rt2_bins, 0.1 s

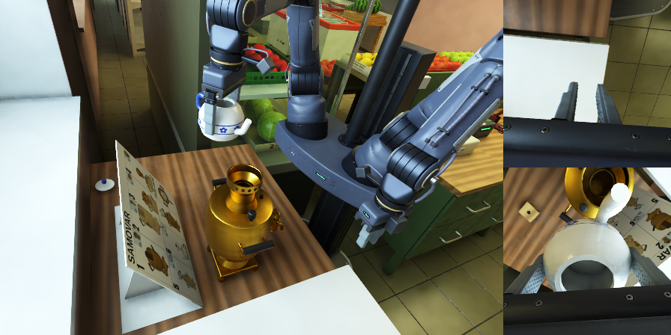R 518 -26 434, 1 1 -100, 85 52 1, 103. L 307 316 244, -1 0 -100, -98 21 1, 24. Base. Camera 834 453 752, -53 -59 -61, -80 58 14

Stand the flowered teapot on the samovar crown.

0 127 139 121 129 129 113 40 128 128 128 128 128 128 200 128 128 128
